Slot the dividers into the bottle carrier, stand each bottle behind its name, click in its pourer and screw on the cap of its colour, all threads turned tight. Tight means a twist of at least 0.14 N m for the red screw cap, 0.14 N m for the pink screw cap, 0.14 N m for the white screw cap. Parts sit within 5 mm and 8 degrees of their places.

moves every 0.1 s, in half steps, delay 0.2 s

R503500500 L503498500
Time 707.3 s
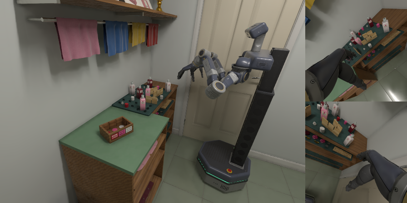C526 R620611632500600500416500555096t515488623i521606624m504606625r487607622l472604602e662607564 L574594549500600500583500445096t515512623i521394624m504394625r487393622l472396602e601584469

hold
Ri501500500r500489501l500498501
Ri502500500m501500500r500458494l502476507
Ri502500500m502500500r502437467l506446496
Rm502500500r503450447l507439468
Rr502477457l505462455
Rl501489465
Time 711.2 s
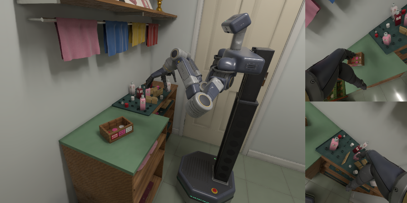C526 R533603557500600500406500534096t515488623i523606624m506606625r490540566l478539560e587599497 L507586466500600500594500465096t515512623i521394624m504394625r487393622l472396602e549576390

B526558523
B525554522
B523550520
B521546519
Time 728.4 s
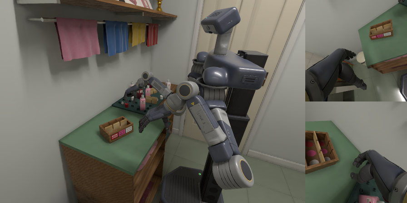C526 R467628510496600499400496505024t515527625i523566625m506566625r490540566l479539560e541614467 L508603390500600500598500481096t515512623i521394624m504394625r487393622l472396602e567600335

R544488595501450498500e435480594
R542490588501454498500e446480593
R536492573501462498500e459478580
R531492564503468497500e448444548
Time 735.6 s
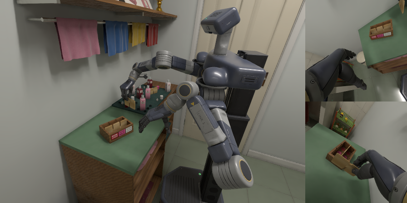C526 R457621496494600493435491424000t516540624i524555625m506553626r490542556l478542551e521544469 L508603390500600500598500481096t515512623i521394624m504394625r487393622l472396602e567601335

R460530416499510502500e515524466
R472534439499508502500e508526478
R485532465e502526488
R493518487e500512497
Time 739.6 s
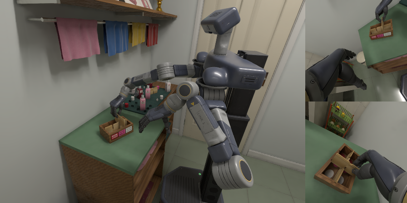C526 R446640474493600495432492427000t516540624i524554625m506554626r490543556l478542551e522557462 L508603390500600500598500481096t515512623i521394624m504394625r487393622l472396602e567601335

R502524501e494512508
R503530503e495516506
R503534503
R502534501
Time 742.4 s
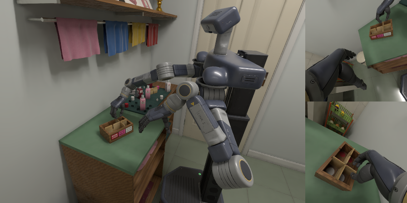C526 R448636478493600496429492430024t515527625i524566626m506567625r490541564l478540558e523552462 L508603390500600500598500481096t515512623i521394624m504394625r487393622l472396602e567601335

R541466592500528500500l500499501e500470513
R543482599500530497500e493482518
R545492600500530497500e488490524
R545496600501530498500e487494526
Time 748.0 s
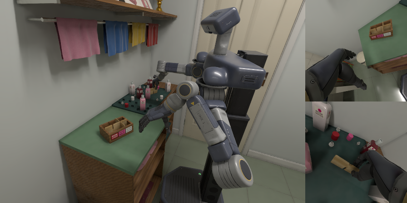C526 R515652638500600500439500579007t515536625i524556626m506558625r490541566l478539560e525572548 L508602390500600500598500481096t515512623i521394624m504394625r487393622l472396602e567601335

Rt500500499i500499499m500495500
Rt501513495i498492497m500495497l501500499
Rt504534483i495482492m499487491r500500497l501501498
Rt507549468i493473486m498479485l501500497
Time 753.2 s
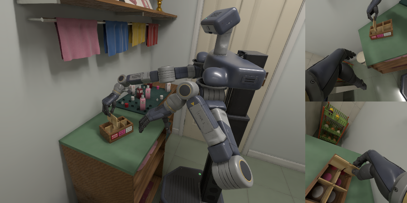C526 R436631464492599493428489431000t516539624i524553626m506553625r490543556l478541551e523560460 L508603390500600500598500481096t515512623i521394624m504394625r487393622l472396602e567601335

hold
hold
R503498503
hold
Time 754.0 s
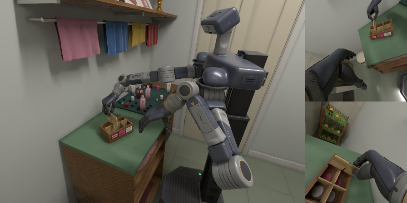C526 R436631465493599493428490432000t516539624i524553626m506553625r490543556l478541551e523560460 L508603390500600500598500481096t515512623i521394624m504394625r487393622l472396602e567601335

R502506501
R502508501498500499500
R502508501
R503508503
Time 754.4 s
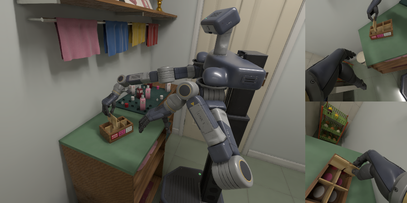C526 R436632465495600492426491433000t516539624i524553626m506553625r490543556l478541551e522562461 L508603390500600500598500481096t515512623i521394624m504394625r487393622l472396602e567601335

R503510503
R502510501
R503508500
R504508501
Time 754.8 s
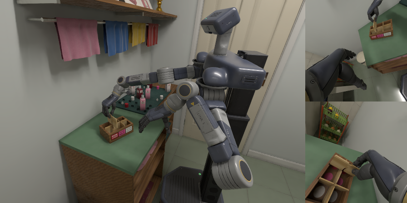C526 R436635465495600492427491433000t516539624i524553626m506553625r490543556l478541551e522563461 L508603390500600500598500481096t515512623i521394624m504394625r487393622l472396602e567601335

R503508503
R502508501
R502508501
R503510503
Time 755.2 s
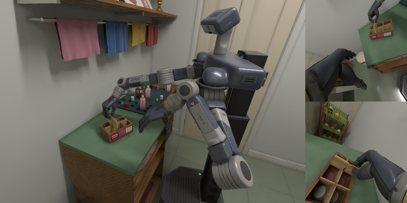C526 R436637465495600492427491433000t516539624i524553626m506553625r490543556l478541551e522564461 L508603390500600500598500481096t515512623i521394624m504394625r487393622l472396602e567601335

R503510503
R503508503
hold
hold
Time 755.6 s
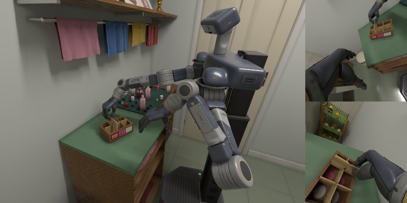C526 R436639465495600492427491433000t516539624i524553626m506553625r490543556l478541551e522566462 L508603390500600500598500481096t515512623i521394624m504394625r487393622l472396602e567601335

hold
R502508501
R502518501
R503526503e497512507
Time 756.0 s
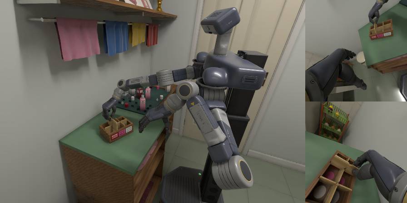C526 R436640465495600492427491433000t516539624i524553626m506553625r490543556l478541551e522566462 L508603390500600500598500481096t515512623i521394624m504394625r487393622l472396602e567601335

R503532503e494514511
R503536503
R503534503
R503524503
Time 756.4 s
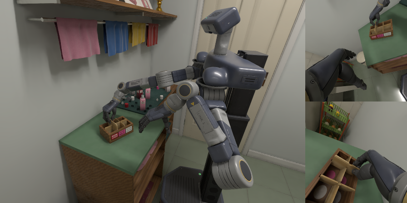C526 R436646465495600492427491433000t516539624i524553626m506553625r490543556l478541551e521570464 L508603390500600500598500481096t515512623i521394624m504394625r487393622l472396602e567601335

R503512503
R503506503
Rt509548466
hold
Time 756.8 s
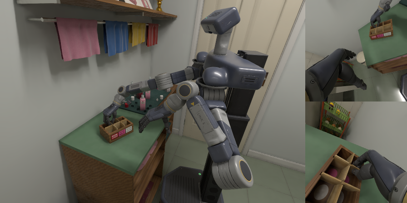C526 R436651465495600492427491433000t516539624i524553626m506553625r490543556l478541551e521572464 L508603390500600500598500481096t515512623i521394624m504394625r487393622l472396602e567601335

hold
Rt504528487i495484493m499487493
Rt499500500i500499500m500499500
Rt500499500i501501500m499501500
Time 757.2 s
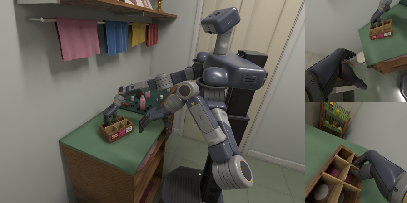C526 R436651465495600492427491433000t516539624i524553626m506553625r490543556l478541551e521572464 L508603390500600500598500481096t515512623i521394624m504394625r487393622l472396602e567601335

Rt500497500i502502500m499502500
Rt500497499i501503499m499503499
Rt500493500i501511500m500507500r500499502l500499502
Rt500485501i501520499m500517500r500497503l500499504
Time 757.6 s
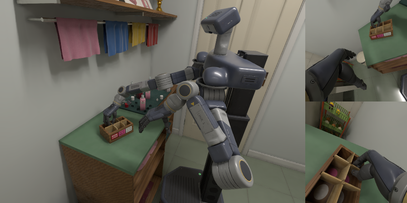C526 R436651465495600492427491433006t516536624i524556626m506557625r490543556l478541551e521572464 L507603390500600500598500481096t515512623i521394624m504394625r487393622l472396602e567601335

Ri499515499m500514500r500498506l500499503
Ri499507499r500499504l501499505
hold
Rr500500502l501499504
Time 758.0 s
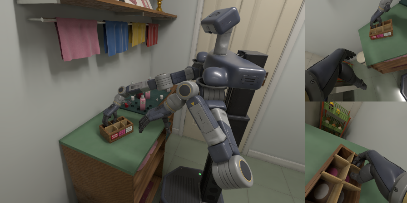C526 R436651465495600492426491433034t516523625i524573625m506572625r490540560l478540555e521572464 L508603390500600500598500481096t515512623i521394624m504394625r487393622l472396602e567601335

Rr500500502l500500502
R502484501r500500502
R503462503r500500502l500500501
R508438512500502500500r500500502e506460487
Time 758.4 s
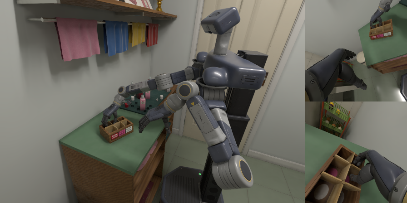C526 R436651465495600492427491433037t515521625i524573625m506573625r490540563l478539559e521572464 L508603390500600500598500481096t515512623i521394624m504394625r487393622l472396602e567601335

R517416524500506500500r500500502e508446481
R527412543500510500500e514444480
R538424561500514500500e515444484
R548444577500516500500e510458490
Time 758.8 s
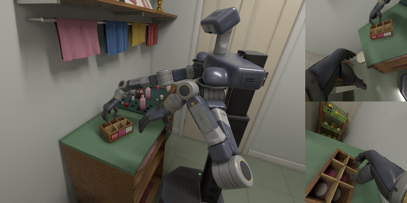C526 R438636468494600492425490435037t516521625i524573625m506573625r490540566l478539560e523561460 L507603390500600500598500481096t515512623i521394624m504394625r487393622l472396602e567601335

R553464587500518500500e508466496
R557482592501520498500e503474503
R561494593501522498500e498488506
R558496593501522498500e493490512
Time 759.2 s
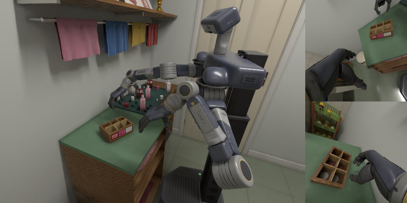C526 R448626485493599493417490446037t516521625i524573625m506573625r490540566l478539560e525553459 L508603390500600500598500481096t515512623i521394624m504394625r487393622l472396602e567601335

R558498593501522498500e488494518
R559498596501522498500e484498523
R557498595501522498500e480498531
R558500593501520496500e478498536
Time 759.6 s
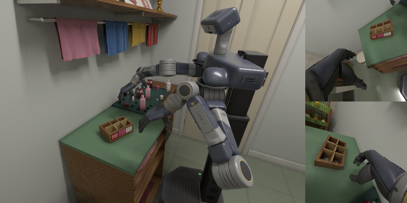C526 R461625506492600495409491461037t516521625i524573625m506573625r490540566l478539560e523551462 L508603390500600500598500481096t515512623i521394624m504394625r487393622l472396602e567601335

R558498593501520496500e476500542
R558498593501522498500e476500545
R558498593501522498500e475502550
R558498593501522498500e475506560
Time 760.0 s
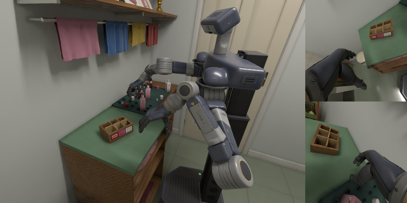C526 R473625527494600496403493476037t516521625i524573625m506573625r490540566l478539560e518550471 L508603390500600500598500481096t515512623i521394624m504394625r487393622l472396602e567601335

R558498593500522497500e475508562
R558498593500522497500e479506568
R558498593501522498500e482506570
R558498593501522498500e485508573
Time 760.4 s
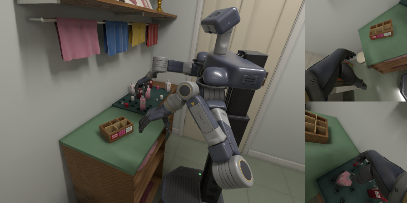C526 R486624547495600498400494493037t516521625i524573625m506573625r490540566l478539560e513552485 L508603390500600500598500481096t515512623i521394624m504394625r487393622l472396602e567601335

R558498593501520498500e489510581
R558498593501520498500e493508579
R557498592500522497500e499508581
R557498592500522497500e503510579
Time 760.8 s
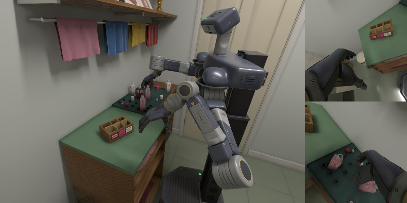C526 R498624568495600499401495509037t516521625i524573625m506573625r490540566l478539560e510553502 L508603390500600500598500481096t515512623i521394624m504394625r487393622l472396602e567601335

R558498593501522498500e507510577
R558498593501522498500e513510580
R557496592501522498500e518510579
R557496592500522497500e524508579
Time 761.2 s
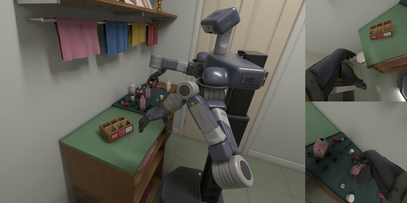C526 R510624589497600500403497526037t516521625i524573625m506573625r490540566l478539560e512555521 L508603390500600500598500481096t515512623i521394624m504394625r487393622l472396602e567601335

R560498592500522497500e530506578
R560498592501522498500e532508572
R557498592501522498500e536512570
R557496592501522498500e542510570
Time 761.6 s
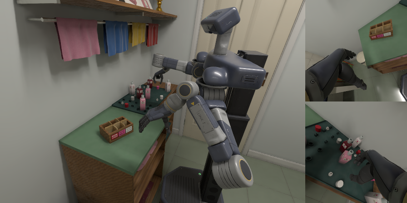C526 R523623609499600499409499541037t516521625i524573625m506573625r490540566l478539560e518557538 L508603390500600500598500481096t515512623i521394624m504394625r487393622l472396602e567601335

R558496591501522498500e547508569
R558498591501522498500
R558498591503522500500
R558500591502520501500
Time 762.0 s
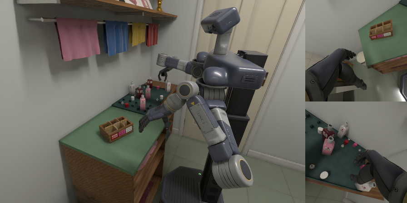C526 R535623630500600499417501556037t516521625i524573625m506573625r490540566l478539560e528559553 L508602390500600500598500481096t515512623i521394624m504394625r487393622l472396602e567601335

R556502589502520501500e569512558
R550506579502520501500e565512550
R536510557502514501500e550514533
R520510532503508500500
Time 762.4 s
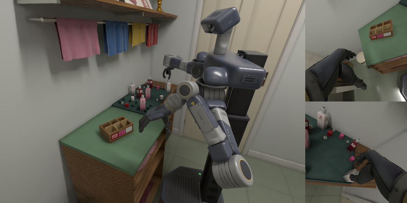C526 R547624650500600499427500568037t516521625i524573625m506573625r490540566l478539560e543563566 L508602391500600500598500481096t515512623i521394624m504394625r487393622l472396602e567601335

R507504511
R500498500
hold
R501498498500500500500
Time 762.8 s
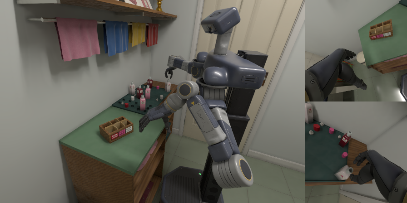C526 R551626656500600500431500572037t516521625i524573625m506573625r490540566l478539560e547564569 L508602391500600500598500481096t515512623i521394624m504394625r487393622l472396602e567601335

R501498498
hold
hold
hold
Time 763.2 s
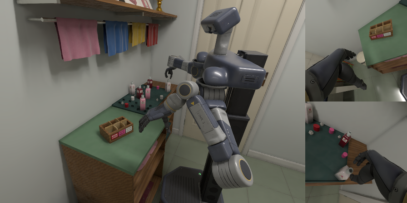C526 R551626656500600500431500572037t516521625i524573625m506573625r490540566l478539560e547565569 L508602391500600500598500481096t515512623i521394624m504394625r487393622l472396602e567601335

R501496496
hold
R501498496
hold
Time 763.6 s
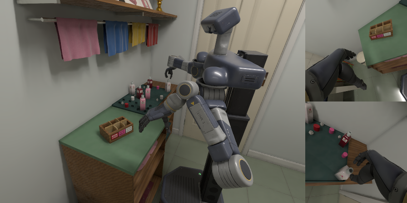C526 R551625656500600500431500572037t516521625i524573625m506573625r490540566l478539560e547564568 L508602391500600500598500481096t515512623i521394624m504394625r487393622l472396602e567601335

hold
R501516498
R500536497
R500544497
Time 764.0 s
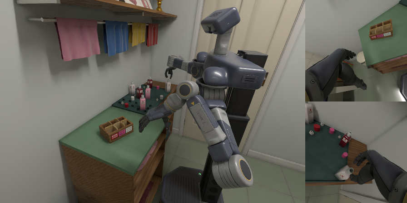C526 R551626656500600500431500572037t516521625i524573625m506573625r490540566l478539560e547565568 L508602391500600500598500481096t515512623i521394624m504394625r487393622l472396602e567601335

R501540498
R503524497
hold
hold
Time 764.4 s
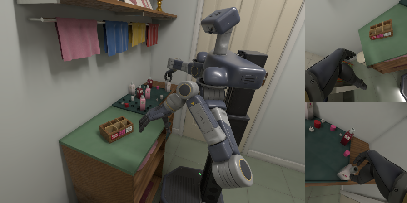C526 R551635656500600500431500572037t516521625i524573625m506573625r490540566l478539560e547570568 L508602391500600500598500481096t515512623i521394624m504394625r487393622l472396602e567601335

hold
R501498498t499506499i500496500m500496500
hold
Ri500495500m500496500
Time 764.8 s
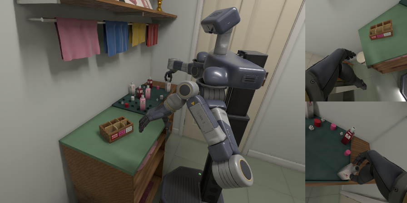C526 R551635656500600500431500572037t516521625i524573625m506573625r490540566l478539560e547570568 L508602391500600500598500481096t515512623i521394624m504394625r487393622l472396602e567601335

Rt500503500i500495500m500496500
Rt500503500m500496500
Ri500495500m500496500
Rt500503500i500495500m500496500
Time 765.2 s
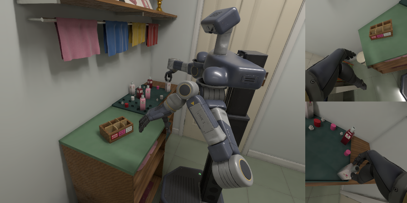C526 R551635656500600500431500572024t515527624i524566625m506567625r490540566l478539560e547570568 L508602391500600500598500481096t515512623i521394624m504394625r487393622l472396602e567601335

Rt500503500i500495500m500496500
Rt500499500i500495500m500496500
Ri500497500m500496500
Rt500502500i499499500m501500500
